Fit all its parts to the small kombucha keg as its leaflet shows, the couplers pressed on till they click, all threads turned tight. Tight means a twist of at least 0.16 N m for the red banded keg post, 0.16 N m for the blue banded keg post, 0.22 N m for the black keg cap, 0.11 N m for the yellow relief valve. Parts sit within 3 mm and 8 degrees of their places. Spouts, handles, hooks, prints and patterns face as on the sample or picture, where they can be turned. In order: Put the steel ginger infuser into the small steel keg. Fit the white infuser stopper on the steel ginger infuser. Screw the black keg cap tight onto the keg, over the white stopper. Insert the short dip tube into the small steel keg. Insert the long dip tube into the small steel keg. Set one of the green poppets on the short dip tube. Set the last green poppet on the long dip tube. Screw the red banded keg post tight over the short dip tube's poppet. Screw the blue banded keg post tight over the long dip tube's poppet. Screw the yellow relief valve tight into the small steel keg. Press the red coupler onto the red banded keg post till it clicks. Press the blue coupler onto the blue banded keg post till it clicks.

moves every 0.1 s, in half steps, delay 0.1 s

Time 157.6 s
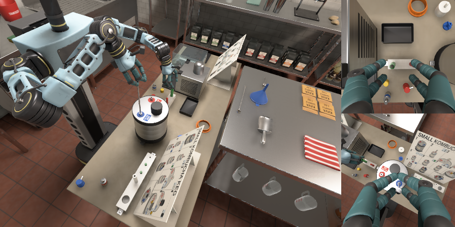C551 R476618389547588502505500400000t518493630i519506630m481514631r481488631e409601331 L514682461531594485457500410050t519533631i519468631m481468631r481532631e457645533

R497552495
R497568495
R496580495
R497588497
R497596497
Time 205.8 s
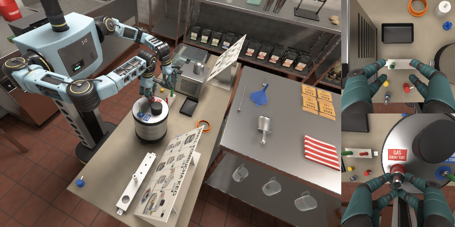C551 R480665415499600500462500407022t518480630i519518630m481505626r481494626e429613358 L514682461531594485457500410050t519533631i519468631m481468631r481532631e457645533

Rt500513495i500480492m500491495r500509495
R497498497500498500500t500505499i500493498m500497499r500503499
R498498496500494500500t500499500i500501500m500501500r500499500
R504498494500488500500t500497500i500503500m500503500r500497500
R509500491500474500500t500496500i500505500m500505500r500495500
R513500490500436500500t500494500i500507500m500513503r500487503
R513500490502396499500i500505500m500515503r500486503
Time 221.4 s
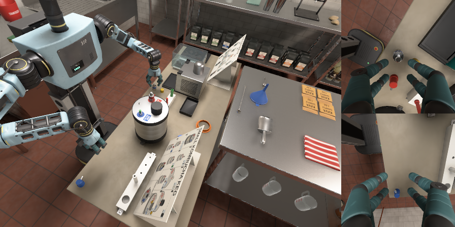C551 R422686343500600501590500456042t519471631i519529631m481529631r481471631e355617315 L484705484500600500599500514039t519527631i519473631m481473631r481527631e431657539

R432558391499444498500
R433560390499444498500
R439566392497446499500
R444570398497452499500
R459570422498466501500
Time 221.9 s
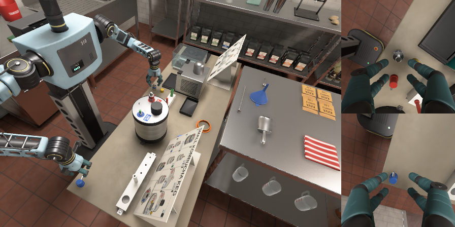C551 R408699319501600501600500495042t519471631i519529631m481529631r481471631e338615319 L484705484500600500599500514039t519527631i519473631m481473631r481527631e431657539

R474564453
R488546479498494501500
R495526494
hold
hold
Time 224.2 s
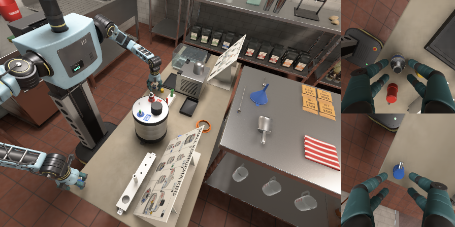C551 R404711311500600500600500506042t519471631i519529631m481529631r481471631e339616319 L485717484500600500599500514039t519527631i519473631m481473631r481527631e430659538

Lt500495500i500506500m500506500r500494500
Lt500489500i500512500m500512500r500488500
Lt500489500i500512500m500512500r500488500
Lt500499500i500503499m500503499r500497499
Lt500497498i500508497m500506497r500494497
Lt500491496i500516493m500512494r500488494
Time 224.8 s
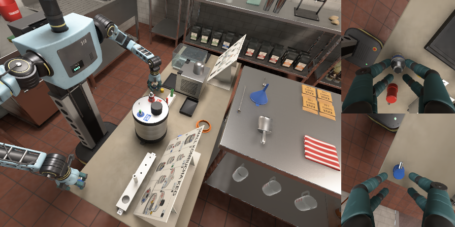C551 R404711311500600500600500506042t519471631i519529631m481529631r481471631e339616319 L485717484500600500599500514025t519520632i519479632m481483631r481517631e430659538

Lt500487495i500520492m500517493r500483493
Lm500513494r500487494
Lt500486495i500521492m500509496r500491496
hold
hold
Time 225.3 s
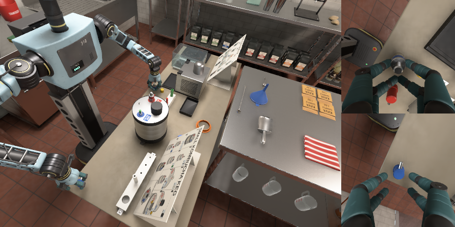C551 R404711311500600500600500506042t519471631i519529631m481529631r481471631e339616319 L485717484500600500599500514023t519520630i519481631m481494626r481506626e430659538

L494468492500494500500
L488436479500486500500
L477406451499478498500e537482498
L468398427500472500500e567470498
L462398408500468500500e593464486
L462402399501466502500e605472465
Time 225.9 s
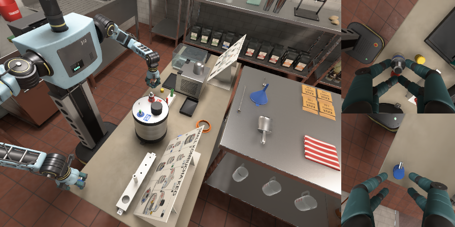C551 R404710311500600500600500506042t519471631i519529631m481529631r481471631e339616319 L482704477501600500597499524023t519519630i519481631m481494626r481506626e435657538

L464406393499466503500e607482441
L464410389499466503500e606488420
L467414385499466503500e607486402
L470414384498466501500e605476390
L476416381498466501500e600462379
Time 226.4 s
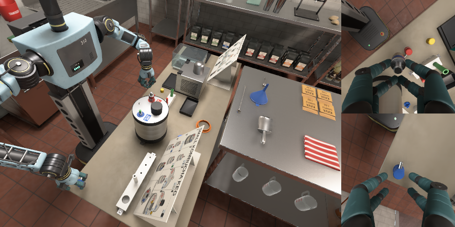C551 R405711311500600500600500506042t519471631i519529631m481529631r481471631e339615319 L474685454500600500588500548023t519519630i519481631m481494626r481506626e457653525

L479416379498466501500e591446374
L485418377498466501500e580432368
L487420376498466501500e568416371
L492422374498466501500e557400376
L498424373498466501500e544382381
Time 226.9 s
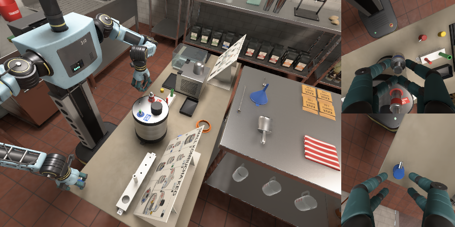C551 R405711310500600500600500506042t519471631i519529631m481529631r481471631e339615319 L470667428500600500573500568023t519519630i519481631m481494626r481506626e476642498

L505428372498464501500e528374390
L513432371498464501500e510364389
L521444369497464499500e493374391
L531458371497466499500e475398395
L528492399497472497500
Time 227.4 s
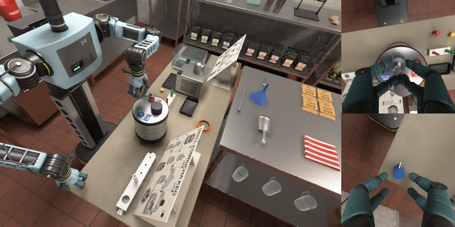C551 R404711310500600500600500506042t519471631i519529631m481529631r481471631e339615319 L472653400499600502553499585023t519519630i519481631m481494626r481506626e482616473

L523520434495480498500
L513528470496488500500
L508520490
hold
L500502500499498498500
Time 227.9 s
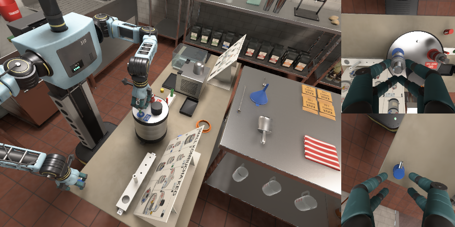C551 R405711310500600500600500506042t519471631i519529631m481529631r481471631e339615319 L476655386499600500541500591023t519519630i519481631m481494626r481506626e478611462

hold
hold
hold
hold
hold
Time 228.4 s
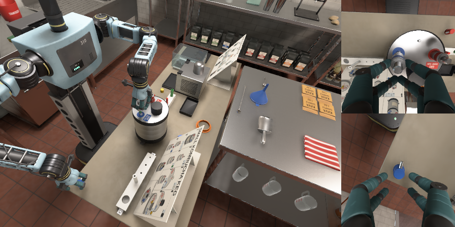C551 R404711310500600500600500506042t519471631i519529631m481529631r481471631e339615319 L476655385500600500540500592023t519519630i519481631m481494626r481506626e478611461

L498498505
L498498505
hold
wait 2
L499502503
L499508503
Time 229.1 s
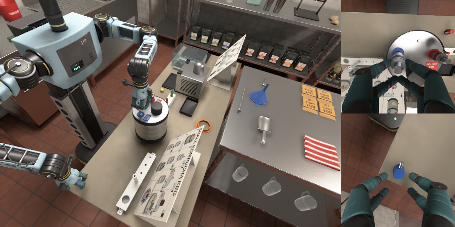C551 R404711310500600500600500506042t519471631i519529631m481529631r481471631e339615319 L476655386500600500540500592023t519519630i519481631m481494626r481506626e478611462

L499512503
L499512503
L500512504
L500510504
L500512504
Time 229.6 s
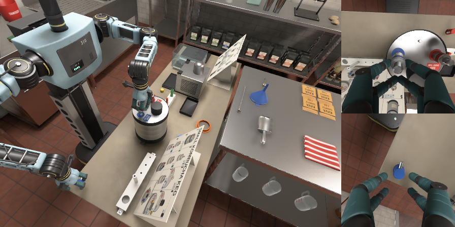C551 R404711310500600500600500506042t519471631i519529631m481529631r481471631e339615319 L477657385500600500540500592023t519519630i519481631m481494626r481506626e478612462

L499512503
L499512503
L499512503
L499512503
L497512503
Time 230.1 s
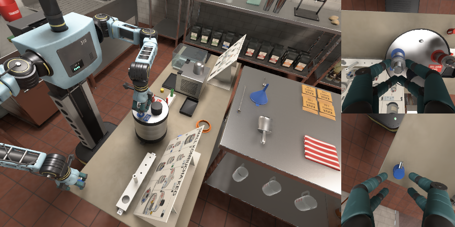C551 R404711310500600500600500506042t519471631i519529631m481529631r481471631e339615319 L477660385500600500540500592023t519519630i519481631m481494626r481506626e478613462

L497512503
L497512503
L499512503
L499510503
L499510503
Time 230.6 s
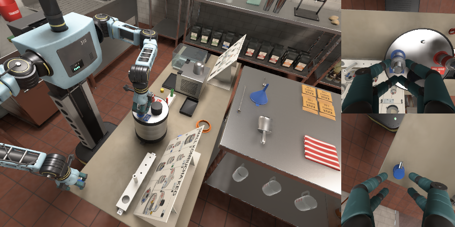C551 R404711310500600500600500506042t519471631i519529631m481529631r481471631e339615319 L476663385500600500540500592023t519519630i519481631m481494626r481506626e478615462

L499510503
L499508503
L500508504
L497508503
L497510503
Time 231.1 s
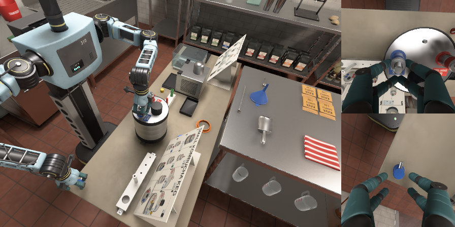C551 R404711310500600500600500506042t519471631i519529631m481529631r481471631e339615319 L477665385500600500540500592022t519519630i519481631m481494626r481506626e478615462

L499498503
hold
hold
hold
hold
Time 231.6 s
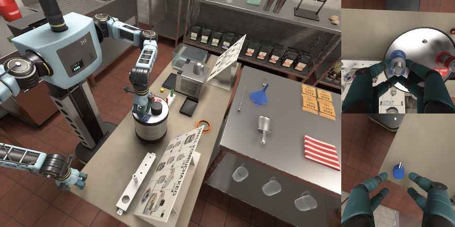C551 R404711310500600500600500506042t519471631i519529631m481529631r481471631e339615319 L477665385500600500540500592022t519519630i519481631m481494626r481506626e478615462

Lt500487497i500522491
L497500503500502500500
L496500502500516500500
L497500497500538500500
L492500493500574500500
L487500491500608500500
L482500491500630500500
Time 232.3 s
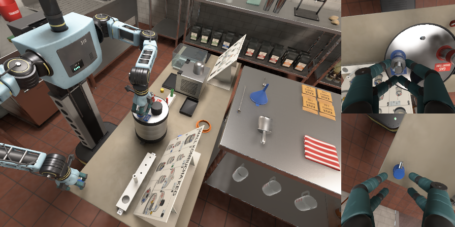C551 R404711310500600500600500506042t519471631i519529631m481529631r481471631e339615319 L476665385500600500557500582022t519519631i519481631m481494626r481506626e478615461

L479500492500640500500
L477500498498644501500
L477500502498644501500
L477500506498644501500
L476502511498644501500
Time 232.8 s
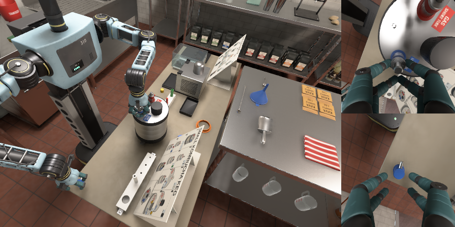C551 R404711310500600500600500506042t519471631i519529631m481529631r481471631e339615319 L472665383500600500600500496022t519519631i519481631m481494626r481506626e477614459

L481502516498644501500
L482500519500644500500
L487500524500644500500
L491500524500644500500
L497502526500644500500
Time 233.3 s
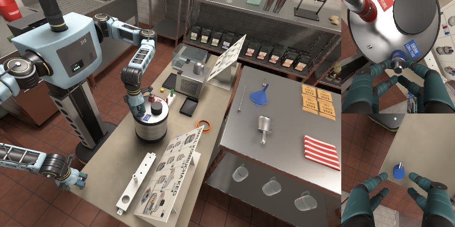C551 R404711310500600500600500506042t519471631i519529631m481529631r481471631e339615319 L468665385500600500544500410022t519519631i519481631m481494626r481506626e478614461

L501502526500644500500
L505502526500644500500
L511500524501644502500
L514500520501644502500
L517500517501644502500
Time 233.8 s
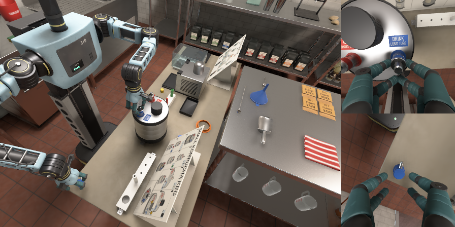C551 R404711310500600500600500506042t519471631i519529631m481529631r481471631e339615319 L469665390501600500443500418022t519519631i519481631m481494626r481506626e480614466

L519502513500644500500
L521502508500644500500
L521502503500644500500
L522500499500644500500
L519500493500644500500
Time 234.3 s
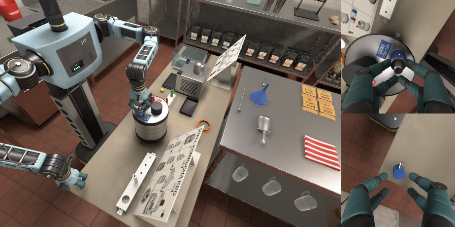C551 R404711310500600500600500506042t519471631i519529631m481529631r481471631e339615319 L473665392500600500401500511022t519519631i519481631m481494626r481506626e480613468

L517500490500644500500
L513500485500644500500
L510500484500640500500
L506500489499606498500
L502500495499560498500
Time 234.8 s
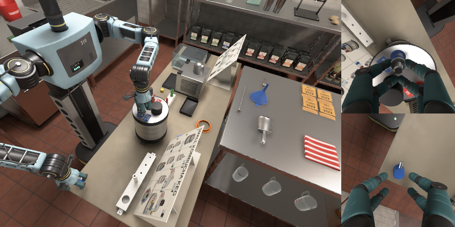C551 R404711310500600500600500506042t519471631i519529631m481529631r481471631e339615319 L477665389499600501470499595022t519519631i519481631m481494626r481506626e479613465

hold
hold
hold
L497500503500498500500t500489496i500519493m500506498r500494498
L495502504500494500500t500495498i500508497m500502499r500498499
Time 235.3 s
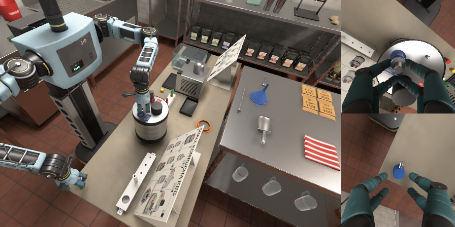C551 R404711310500600500600500506042t519471631i519529631m481529631r481471631e339615319 L477665388500600500486500599022t519519631i519481631m481494626r481506626e479613465

L490502502500486500500t500501500i500499500m500499500r500501500
L486502502500474500500t500503500i500497500m500497500r500503500
L479500503500436500500t500505500i500496500m500496500r500504500
L477498502500398500500t500507500i500493500m500488502r500512502
L480498500499368498500t500504500i500496500m500486504r500514504
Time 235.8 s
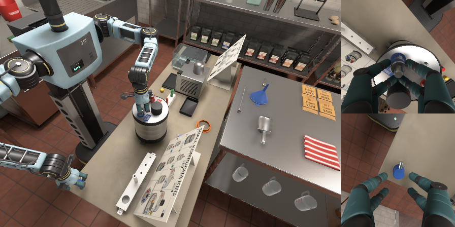C551 R404711310500600500600500506042t519471631i519529631m481529631r481471631e339615319 L475666388500600501463499593030t519523631i519477631m481491626r481509626e479613464

L486498498499358498500m500487504r500513504
L493500499500354500500m500491503r500509503
L496500500498354501500r500506501
L496500502498354501500m500497501
L497498503499356498500m500498500
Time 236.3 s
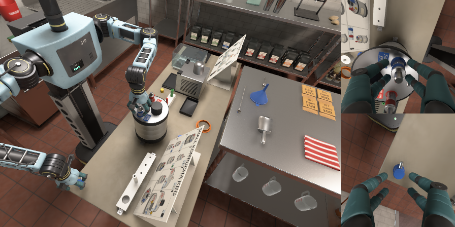C551 R404711310500600500600500506042t519471631i519529631m481529631r481471631e339615319 L473666387500600500401500514037t519526631i519474631m481476631r481524631e479613464

L497498503500356500500m500498500
L499498503500354500500
L499500503500354500500
L499500503500354500500
L499500503500354500500
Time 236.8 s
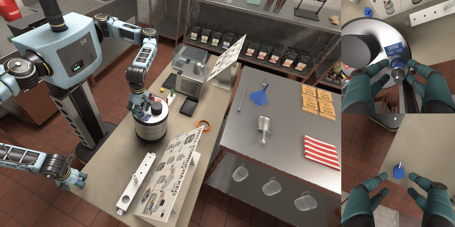C551 R404711310500600500600500506042t519471631i519529631m481529631r481471631e339615319 L472666387500600500450500413037t519526631i519474631m481474631r481526630e479614464

L499498503500354500500
L499498503502356499500
L499498503502356499500
L499500503500356500500
L499500503500354500500
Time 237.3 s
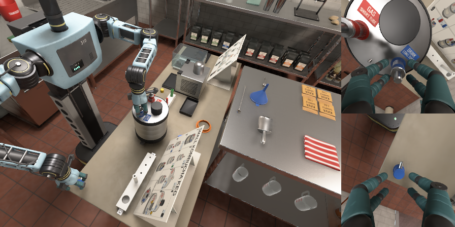C551 R404711310500600500600500506042t519471631i519529631m481529631r481471631e339615319 L472666387500600500543500410037t519526631i519474631m481474631r481526630e479614464

L500500504500354500500
L499498503500354500500
L499498503500354500500
L499498503500354500500
L502498499500354500500
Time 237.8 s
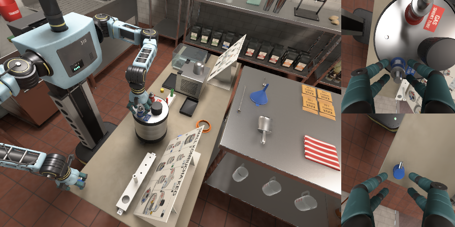C551 R404711310500600500600500506042t519471631i519529631m481529631r481471631e339615319 L473666387500600500600500496037t519526631i519474631m481474631r481526630e479615464

L506498495500356500500
L511500495500356500500
L514500498500362500500
L510500502500402500500
L506498504500448500500
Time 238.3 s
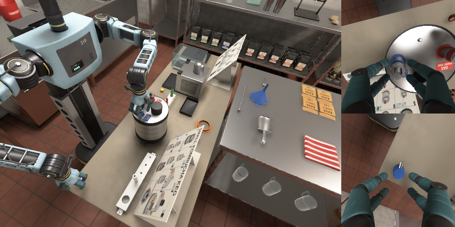C551 R404711310500600500600500506042t519471631i519529631m481529631r481471631e339615319 L475666386500600500553500585037t519526631i519474631m481474631r481526630e478615463

hold
hold
hold
L503500501500502500500t500495500i500505500m500505500r500496500
L508500498500504500500
L510500498500508500500
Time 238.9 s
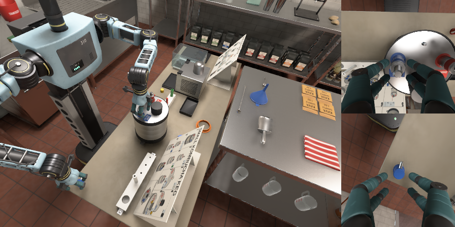C551 R404711310500600500600500506042t519471631i519529631m481529631r481471631e339615319 L475666386500600500542500591033t519524631i519476631m481476631r481524630e478615463

L507498497500510500500t500496500i500505500m500504500r500496500
L502498499500514500500t500496500i500504500m500504500r500497501
L499498498500526500500t500499500i500501500m500501500r500501501
L493500494498564501500t500486494i500522491m500521491r500480492
L487500491498604501500t500473486i500541475m500538476r500462476
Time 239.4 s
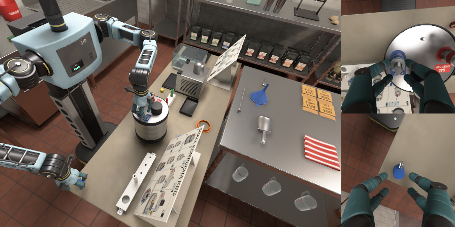C551 R404711310500600500600500506042t519471631i519529631m481529631r481471631e339615319 L477666385500600501552500585026t519520631i519479631m481481631r481520631e478615462

L482500491498632501500t500467481i500548465m500543467r500456467
L479498492499642498500t500471484i500544469m500527480r500472479
L476498496499646498500t500472486i500543472m500525483r500474483
L474498501499646498500t500474488i500541475m500523486r500476485
L475498507500646500500t500475488i500539477m500521487r500478486
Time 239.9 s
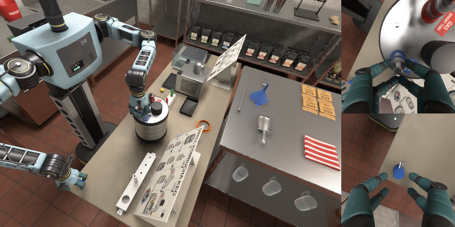C551 R404711310500600500600500506042t519471631i519529631m481529631r481471631e339615319 L473666383500600500600500505021t519518630i519481631m481496625r481506625e477614459

L476498511500646500500t500477489i500537479m500519488r500480487
L479498516500646500500t500478491i500534482m500517490r500482490
L483498521500644500500t500480492i500532484m500515492r500485491
L487498524500644500500t500481493i500530486m500513493r500486493
L492498526500644500500t500482493i500528487m500512494r500488493
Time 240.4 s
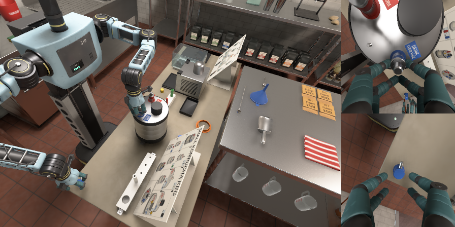C551 R404711310500600500600500506042t519471631i519529631m481529631r481471631e339615319 L468666385500600500551500414022t519519630i519481631m481495626r481506626e477614461

L497498526500646500500t500483494i500526488m500510495r500489495
L502498528500646500500t499485495i500525490m500508496r500491496
L507498525500646500500i500523490m500507496r500492496
L511498524500646500500t500486495i500522491m500506497r500494496
L514498520500646500500t500487496i500520492m500504498r500495497
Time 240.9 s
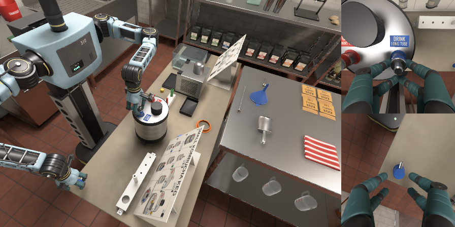C551 R404711310500600500600500506042t519471631i519529631m481529631r481471631e339615319 L468666390500600500449500414022t518519630i519481631m481495626r481507627e479614465

L517498517500646500500t500488496i500518493m500503498r500496498
L521500512500646500500
L523500507500646500500
L523498502500646500500i500520492m500504498r500495498
L521498497500644500500t500486495i500521491m500506497r500494497
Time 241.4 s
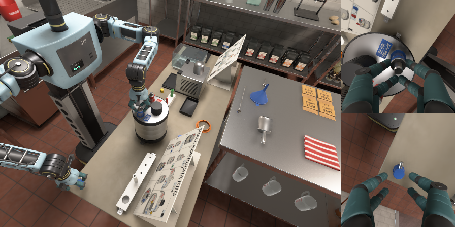C551 R404711310500600500600500506042t519471631i519529631m481529631r481471631e339615319 L473666392500600500400500505023t518519631i519481631m481494626r481507627e480613468

L519498493500644500500i500522491r500493497
L516500488500646500500
L513500485500646500500
L510498484500638500500
L506498489497598499500
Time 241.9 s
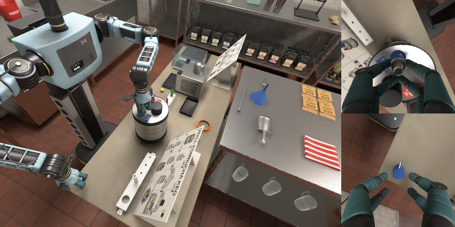C551 R404711310500600500600500506042t519471631i519529631m481529631r481471631e339615319 L477666389500600501457499590022t518519630i519481631m481494626r481507627e480613466

L502498495497552499500
Li500521492m500505498r500494498
hold
L499498503500500500500
Lt500490497i500516494m500504498r500496498
L497498503500498500500t500497499i500505498m500502499r500499499
L495498504500494500500t500501500i500499500m500499500r500501500
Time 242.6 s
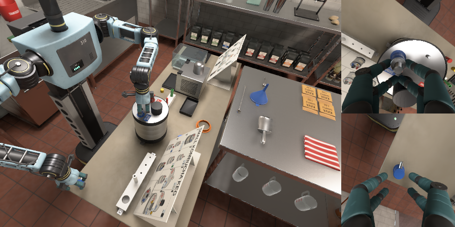C551 R404711310500600500600500506042t519471631i519529631m481529631r481471631e339615319 L477666388500600500489500599023t519519631i519480631m481494626r481506627e479613465

L491500504500486500500t500503500i500497500m500497500r500503500
L486500502500474500500t500505500i500495500m500495500r500505500
L479500503500436500500t500507500i500494500m500487503r500513502
L478498504500396500500t500504500i500496500m500485504r500514503
L481498502500368500500m500487503r500513503
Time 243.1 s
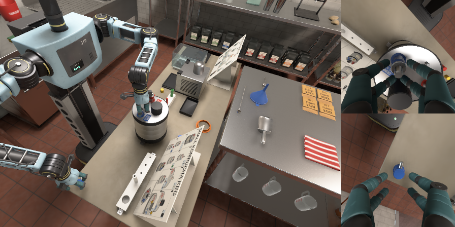C551 R404711310500600500600500506042t519471631i519529631m481529631r481471631e339615319 L475666388500600500465500594035t519526631i519475631m481486628r481515628e479613465

L487498500500356500500m500491502
L490500498500354500500r500505501
L496500500500354500500m500497501
L496500502500354500500
L499498503500354500500
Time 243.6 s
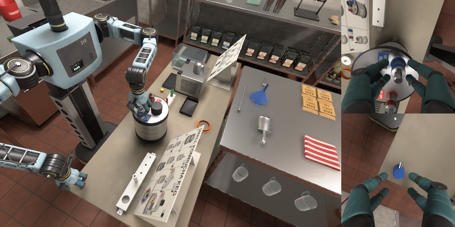C551 R404711310500600500600500506042t519471631i519529631m481529631r481471631e339615319 L473666387500600500401500516037t519527631i519474631m481475631r481525631e479613464

L499498503500354500500m500499500
L499498503499354498500
L499498503499354498500
L497498503499354498500
L497500503500354500500
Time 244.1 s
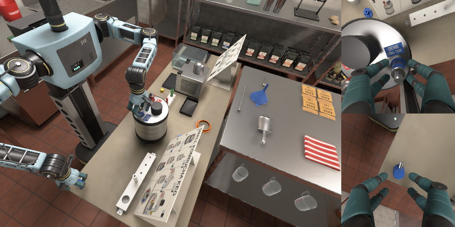C551 R404711310500600500600500506042t519471631i519529631m481529631r481471631e339615319 L473666387500600500449500414037t519527631i519474631m481474631r481525631e479613464

L497500503500354500500
L499500503500354500500
L499498503500354500500
L499498503500354500500
L499498503500354500500
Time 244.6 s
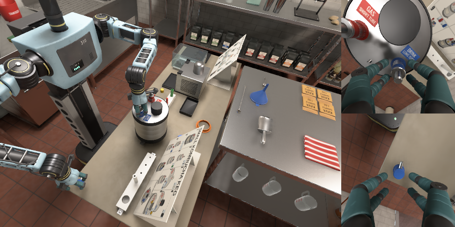C551 R404711310500600500600500506042t519471631i519529631m481529631r481471631e339615319 L472666387500600500542500409037t519527631i519474631m481474631r481525631e479614464

L499500503500354500500
L499500503500354500500
L499500503500354500500
L499498503500354500500e498510496
L502498499500354500500
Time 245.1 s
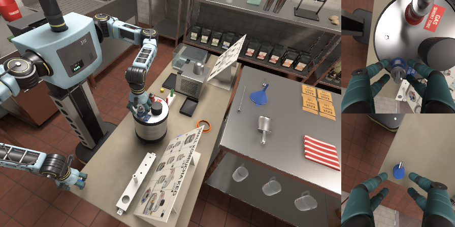C551 R404711310500600500600500506042t519471631i519529631m481529631r481471631e339615319 L472666387500600500600500495037t519527631i519474631m481474631r481525631e479614464

L506498495500354500500
L511498495500354500500
L514500498500362500500
L512500501500402500500
L506500504500448500500
